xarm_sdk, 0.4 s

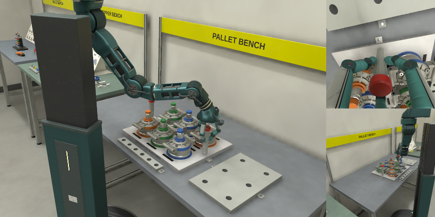R 131 -536 90, 1 0 -100, -32 95 0, 20, tips 0 -18 151, 16 9 152, -15 9 152. Base. Camera -1043 -757 764, 85 32 -41, 36 -93 2
arm.set_servo_cartesian([131.3, -536.1, 90.1, -179.8, 0.4, -161.1])
arm.set_gripper_position(112)
arm.move_thumb(0.0, -18.3, 151.4)
arm.move_index(15.7, 9.1, 152.0)
arm.move_middle(-15.4, 8.9, 151.9)
base.move(0.0, 0.0, 0.0)

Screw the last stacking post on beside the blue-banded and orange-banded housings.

arm.set_servo_cartesian([131.7, -535.9, 89.1, -179.6, 0.0, -166.8])
arm.set_gripper_position(25)
arm.move_thumb(0.0, -2.3, 143.4)
arm.move_index(-5.3, -1.9, 140.0)
arm.move_middle(5.6, -3.1, 139.9)
base.move(-0.3, 0.0, 0.0)
